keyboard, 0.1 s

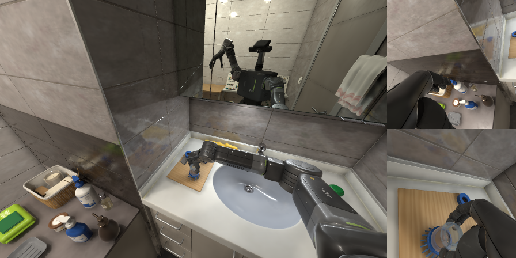R 6 545 487, 0 100 0, -42 0 91, 39, tips 13 19 124, 24 73 125, 6 73 125, -10 41 57, -22 41 52. L -321 137 99, 0 100 0, 32 0 -95, 96, tips 15 12 123, 21 -106 124, 4 -106 125, -13 -107 122, -28 -104 102. Base. Head -18 31. Camera 616, 0 52 85, 100 0 0

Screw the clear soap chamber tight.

R> e10 x15
